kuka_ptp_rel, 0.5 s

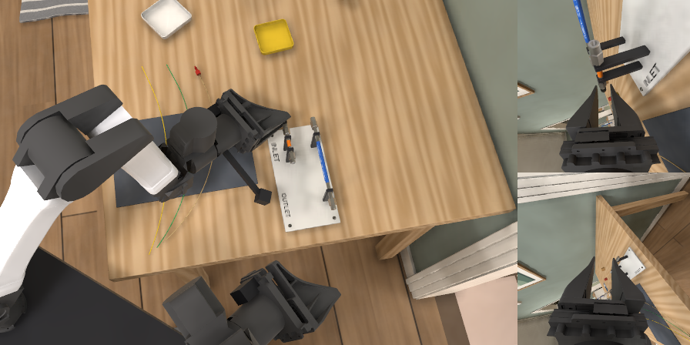R joints 65 7 129 27 153 -2, 309 -122 171, 86 -25 -43, -32 38 -87, 30. L joints 19 52 122 -71 91 82, 568 86 62, 93 -29 -23, -17 21 -96, 22. Camera 201 -80 912, 29 17 -94, 49 -87 -1

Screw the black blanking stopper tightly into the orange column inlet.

R: GRIP(30.0)
L: PTP_REL {A1 0.00, A2 -2.58, A3 5.34, A4 -2.09, A5 0.10, A6 0.00}
L: GRIP(43.2)
